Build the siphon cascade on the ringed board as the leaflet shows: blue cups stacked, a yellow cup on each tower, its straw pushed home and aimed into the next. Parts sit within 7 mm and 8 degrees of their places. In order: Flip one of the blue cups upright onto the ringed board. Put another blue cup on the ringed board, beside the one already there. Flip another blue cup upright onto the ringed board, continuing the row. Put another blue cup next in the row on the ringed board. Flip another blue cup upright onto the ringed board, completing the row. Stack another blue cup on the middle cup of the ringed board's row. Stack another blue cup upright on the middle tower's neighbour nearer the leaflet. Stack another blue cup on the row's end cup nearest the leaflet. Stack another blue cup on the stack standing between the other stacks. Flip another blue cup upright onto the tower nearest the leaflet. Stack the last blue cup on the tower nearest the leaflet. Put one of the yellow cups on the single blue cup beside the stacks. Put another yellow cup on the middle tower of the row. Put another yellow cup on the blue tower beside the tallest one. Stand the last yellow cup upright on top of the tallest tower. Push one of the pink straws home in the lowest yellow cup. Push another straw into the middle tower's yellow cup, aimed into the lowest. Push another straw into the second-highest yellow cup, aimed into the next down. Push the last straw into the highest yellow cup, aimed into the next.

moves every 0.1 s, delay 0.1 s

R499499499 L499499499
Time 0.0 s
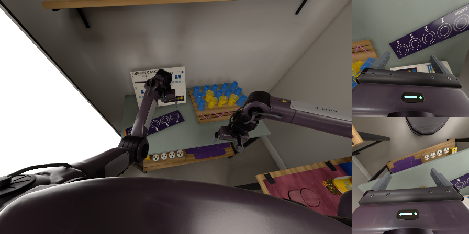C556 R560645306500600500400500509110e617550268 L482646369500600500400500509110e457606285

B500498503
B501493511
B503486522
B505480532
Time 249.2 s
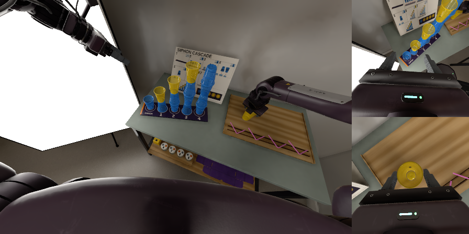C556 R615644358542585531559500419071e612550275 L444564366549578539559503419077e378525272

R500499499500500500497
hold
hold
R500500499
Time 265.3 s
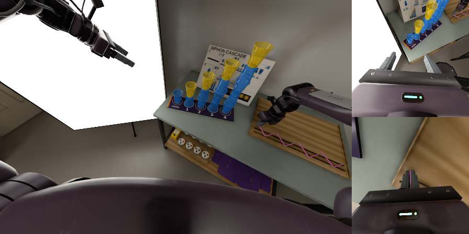C556 R626657341499600505600500506004e615552272 L453565363557576532545504411072e378525273

R470476492499506513500 L549505483506525492460
R460476490499508517500 L550506483507525491472
R454477490499509519500 L549505483508525490500e512502518
R453476491497509520500 L550505483509524489500
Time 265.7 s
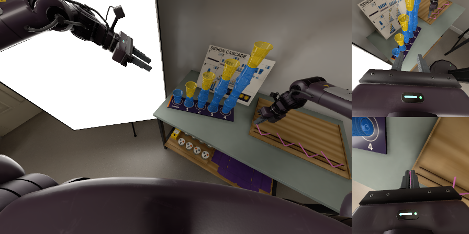C556 R612646338480598506598520496004e618549266 L474568357574566513509509401031e381527279

R454474492496508521500 L549505483509523488500
R454472494496508521500e503498494 L549506483509523487500
R456469495495508521500 L549505484510522486500
R458466497495508521500 L548505483511520485500
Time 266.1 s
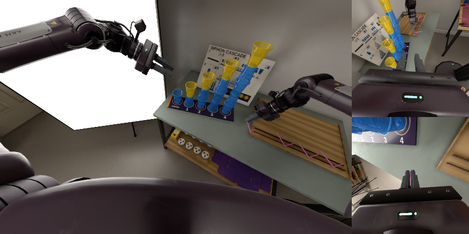C556 R593635335452588505586548483004e621548260 L496570350585552492477524406022e387530288

R460464497494507520500 L548505483511519484500
R463461498494506519500 L548504483511518483500
R467458500494506519500 L547504483511518482500
R471455501493505519500 L547504483512517480500
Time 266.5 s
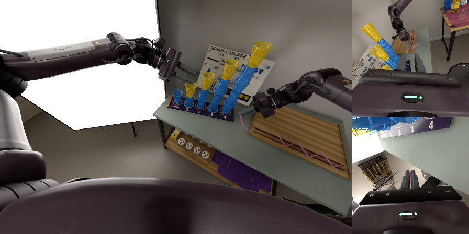C556 R576619335429571505566568469004e623549257 L518573342590533473460546421022e397537299

R475453501493504517500 L546504484511515480500
R478451502494504516500 L546504484511514479500
R481451502494504516500 L544503483511513478500
R483455501494503515500 L540502483510512478500
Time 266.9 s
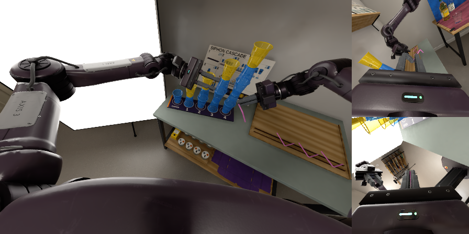C556 R566598336414551504545579458004e623549255 L539575335589511455462571441022e414548309

R485460501494502513500 L534501485509510480500
R489470501496501509500 L523500489507506485500
R492480501498501506500 L513499493504503490500
R495490499 L504499496502501495500
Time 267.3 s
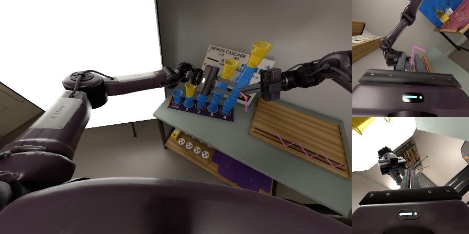C556 R560583337407536503530582451004e623550254 L552575330583494444476586455022e430560313

L500499498
L499499499500500500500
hold
hold
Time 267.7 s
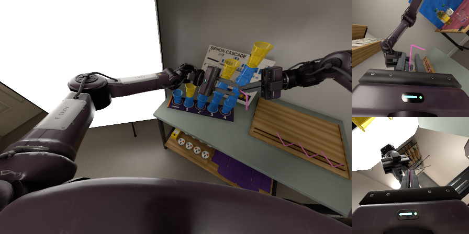C556 R560582337406534503528582450004e624550254 L553575330582493444478587456022e433561313

hold
R497499499 L498498499
L497498499
hold
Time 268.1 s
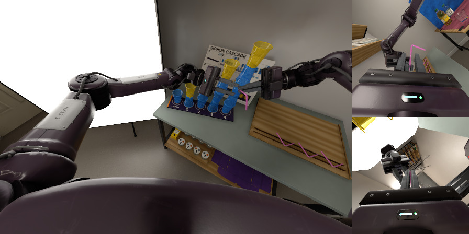C556 R560582337406534503528582450004e623550254 L553575330582493444477587456022e433561313

hold
hold
L502499497
L505499494500501500500
L508499491
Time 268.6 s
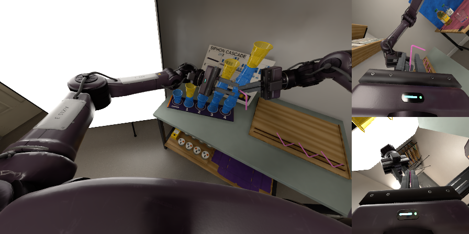C556 R560582337406534503528582450004e623550254 L554575330582493444477587456022e433561313

L510499490
L510499490
L508499492
L505499495
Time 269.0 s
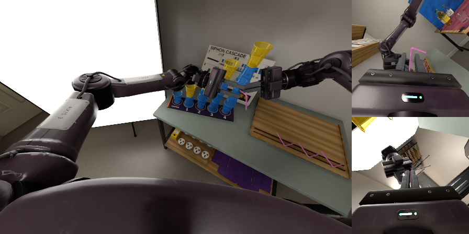C556 R560582337406534503528582450004e623550254 L558575326582493443477587456022e436561313

L502499497501500500500
hold
hold
L498499498500500500478
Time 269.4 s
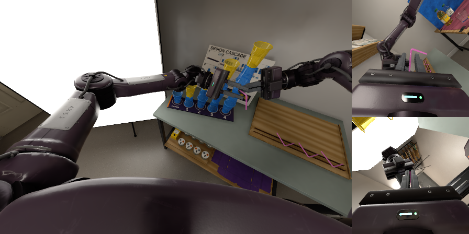C556 R560582337406534503528582450004e623550254 L560575325582493443477587457022e437561313

hold
hold
hold
hold
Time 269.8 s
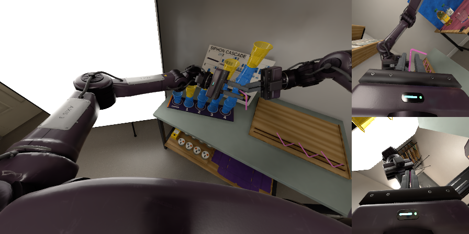C556 R560582337406534503528582450004e623550254 L560575325582493443477587457014e437561313

hold
hold
hold
R498499498500500500517
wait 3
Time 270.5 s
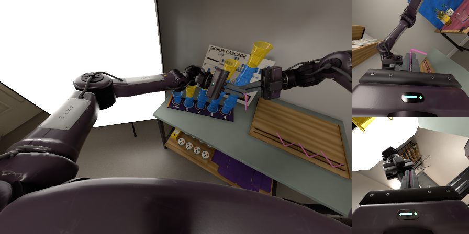C556 R560582337406534504528582450004e623550254 L560575325582493443477587457003e437561313

R498500499
hold
R500499499 L497500501499499500500
R502497498 L494502504498497500500
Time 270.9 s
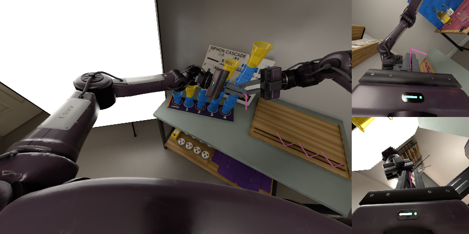C556 R560582337406534503528582450021e623550254 L560575325582493443477587457003e437561313

R507495498 L488505510497493501500
R515493498 L482509517496489502500
R514486505504503495500 L476512523495487502500
R507476515511508486500e502485493 L471513526494486502500
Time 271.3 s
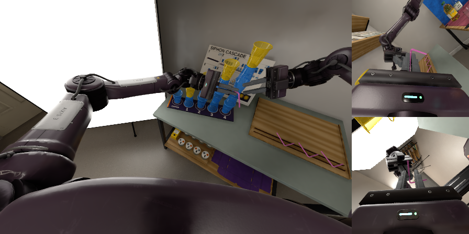C556 R565580338407535505529582450021e623549254 L554578331588492454481584449003e430562312

R498472522516511480540e502486492 L469513528494486502500
R489473524518511478540 L468512528495486501500
R479481526517510478540 L468512528494487501500
R468490527514509479540 L468514529494487501500
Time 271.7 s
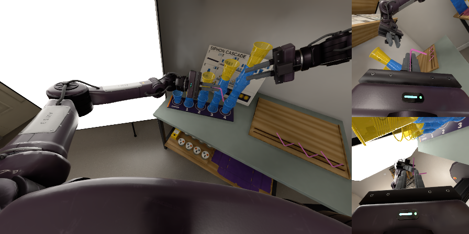C556 R563569348423557529547581465022e624544251 L541585344596492475491579439003e418565309

R459497525511508482540 L469514529494487501500
R454502522510506484535 L468513529494487500500
R452506519509505485500 L467512528494486500500
R452509518507505487500e477488537 L467513528494486500500
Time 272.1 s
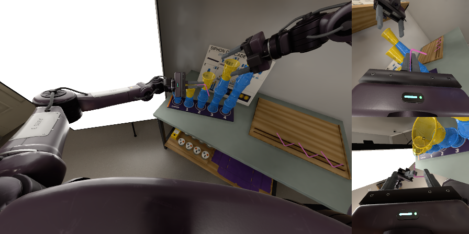C556 R546568359444569546564571472078e620540260 L527591357599491495503572431003e408569304

R453512518506505487500 L468514528494487500500
R455516518507505485500 L468514529494487499500
R459522519507505483500 L469514530494486499500
R464526520507505481500 L469515529494486499500
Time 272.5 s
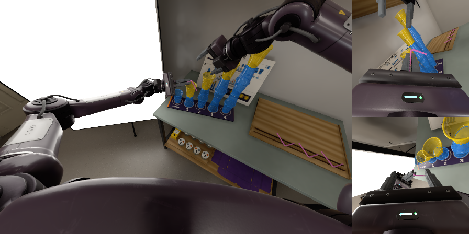C556 R526574367463573557576559473078e609534277 L514597371598491516518565427003e402572299

R472531520507506479500 L469515530494486498500
R483537520507507477500 L471516529494485498500
R493543519507507475500e443498529 L475518530494484498500
R502545517506508474500 L479522531493483498500
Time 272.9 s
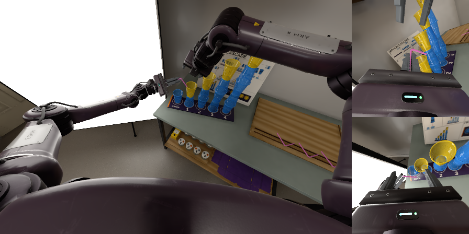C556 R516589377494574567589534470078e588531293 L501605384592491538536558427003e400576296

R507542516504508475500 L486524528493484497500
R508540513503507478500 L494525523495486497500
R507532510502505484500 L501521514497490498500
R506522506501503491500 L507513504498495499500
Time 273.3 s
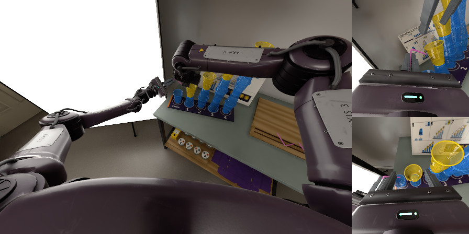C556 R518606384526566570592504462078e565534301 L495615396581492558554549432003e405584294

R504512502 L508506498
R503505499
hold
hold
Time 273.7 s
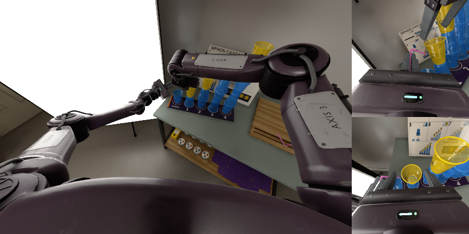C556 R519611386530565570592500460078e558538303 L497618397579492560556548433003e408586295

L501499499
hold
hold
R503499498 L503498498
hold
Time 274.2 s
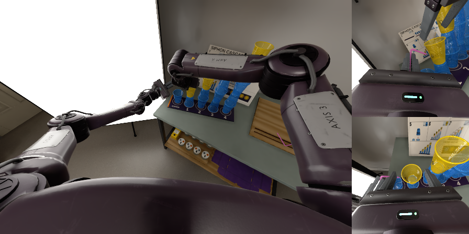C556 R519611386530565570592500461078e559538303 L497618397579492560556548433003e408586295

hold
hold
R503504501 L501499499
R504508503
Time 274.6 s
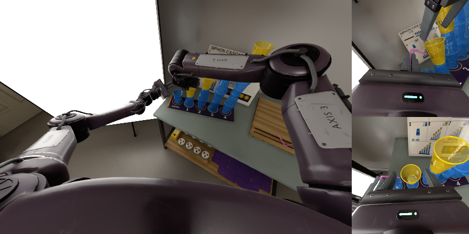C556 R520611386530565570592500460078e559538303 L497618396579492560556548433003e408586295

R506513505
R506516506
R505515505
R503511504
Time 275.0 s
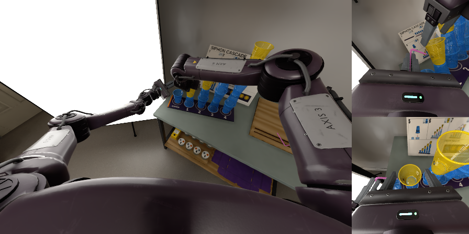C556 R522617389530565570592500460078e559541303 L498618397579492560556548433003e408586295

R502506502
R502503500
L501499498
hold
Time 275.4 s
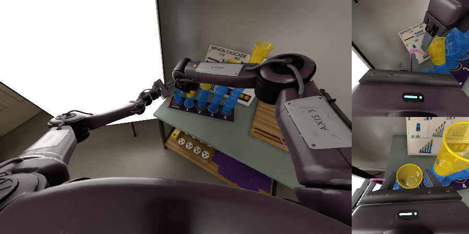C556 R522621390530565570592500460078e558544303 L498618397579492560556548433003e408586295

R500499499500500500497
R500499499500500500496
hold
hold
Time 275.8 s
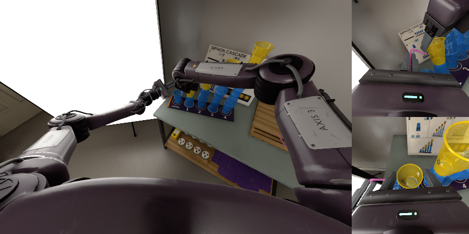C556 R522621390530565570592500460078e558544303 L498618396579492560556548433003e408586295

hold
R501499498500500500497
hold
R501499499500500500497
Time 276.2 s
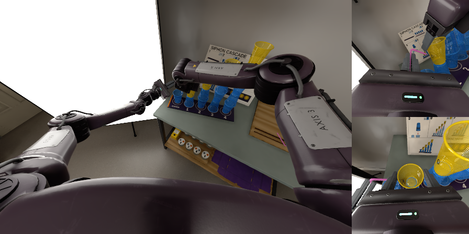C556 R522621390530565570592500460071e558544303 L498618396579492560556548433003e408586295

hold
hold
R501499498
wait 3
L502500498
L504501497501500500500
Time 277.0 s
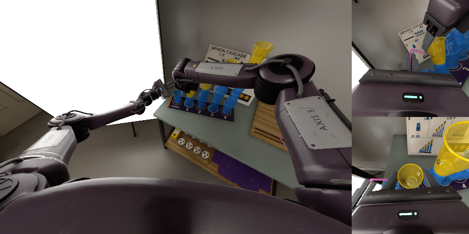C556 R522621390530565570592500460069e558544303 L498618396579492560556548433003e408586295

L505503497
L506504497501501500500
L506504497
L506504497501500500500
